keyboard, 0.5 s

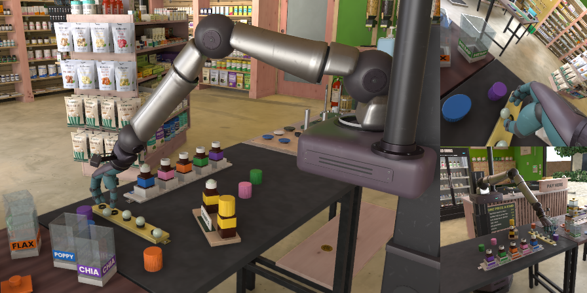R -326 524 1119, 0 100 0, -80 0 60, 37, tips 15 21 124, 24 73 125, 6 73 125, -10 40 66, -21 39 59. Base. Camera 582, 0 30 95, 100 0 0

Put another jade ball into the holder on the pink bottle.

> f29 s1 x17 thumb 0 9 0 index 0 -9 1 middle 0 -9 0
